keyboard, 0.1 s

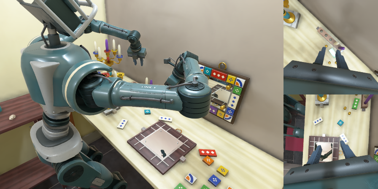R 122 465 761, -36 90 23, 54 0 84, 61. L -15 468 1137, 12 92 37, 95 0 -31, 33. Base. Camera 707, 1 53 85, 100 -1 0

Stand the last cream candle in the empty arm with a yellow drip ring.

L> d14 f16 w7 e4
